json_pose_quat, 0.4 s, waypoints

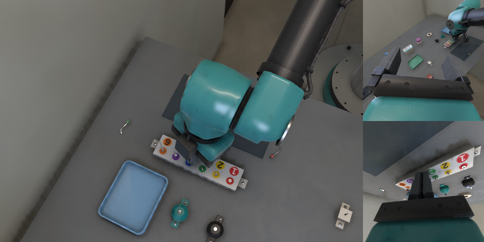R 865 18 31, 21 3 -98, -16 99 0, 4. L 559 246 293, 97 -7 -24, -17 -89 -42, 94. Camera 968 188 656, -17 -35 -92, -83 55 -6
{"right": {"position": [0.865, 0.018, 0.031], "rotation": [0.104, -0.079, 0.991, 0.009], "gripper": 0.004}, "left": {"position": [0.559, 0.246, 0.293], "rotation": [0.117, -0.762, 0.204, -0.603], "gripper": 0.094}}

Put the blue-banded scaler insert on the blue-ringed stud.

{"right": {"position": [0.865, 0.018, 0.035], "rotation": [0.105, -0.062, 0.993, 0.007], "gripper": 0.000}, "left": {"position": [0.559, 0.247, 0.293]}}
